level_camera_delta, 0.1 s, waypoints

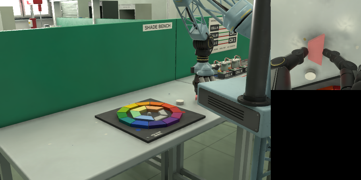R 341 461 1438, 0 100 -2, 29 -2 -96, 35, tips 0 -31 176, 30 125 157, 0 27 179, -30 125 157. Base. Camera 496, -1 29 96, 100 3 0

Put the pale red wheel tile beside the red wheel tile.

R487486489500490500485t500506499i500500500m500488496r500500500 B500500501
